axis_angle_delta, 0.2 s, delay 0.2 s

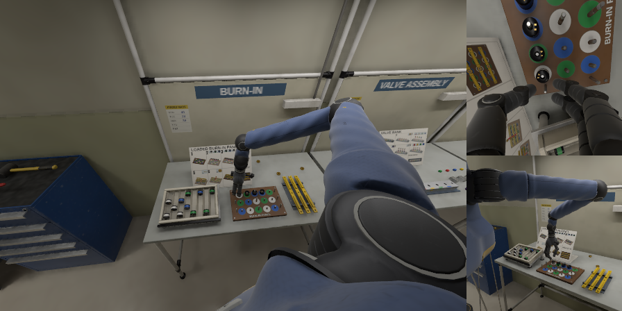R 614 -451 89, 7 3 -100, -70 71 -3, 29, tips 0 -27 176, 15 25 178, -15 25 178. Base. Camera 124 -60 892, 62 -45 -64, -59 -81 0

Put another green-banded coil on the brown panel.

position: 3.9 8.7 3.6; rotation: 0.33 -0.92 -0.20 7.3; gripper: 2.8; thumb: 0.0 0.0 0.1; index: 0.0 -0.1 0.0; middle: 0.0 -0.1 0.0
base: 0.0 0.0 0.0
